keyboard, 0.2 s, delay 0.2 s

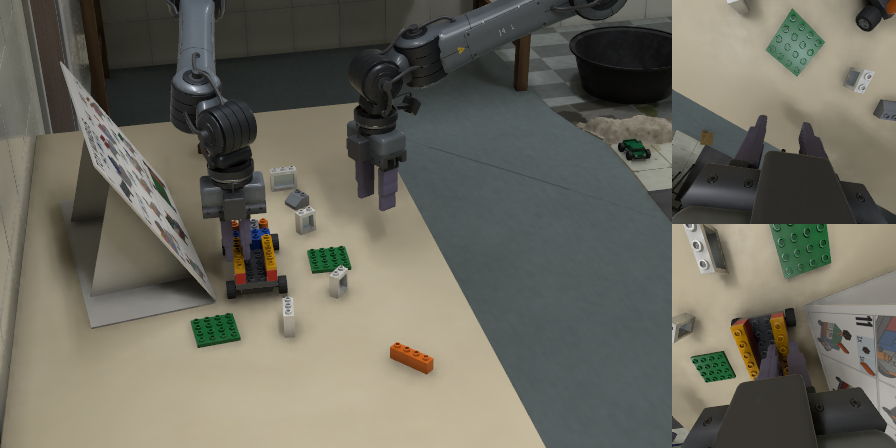R -175 861 1424, 0 100 0, -99 0 -15, 15. L 44 839 1550, 0 100 0, -59 0 80, 45. Base. Camera 925, -1 50 87, 100 3 0

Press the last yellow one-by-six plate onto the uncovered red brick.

R> r1 s1 z15
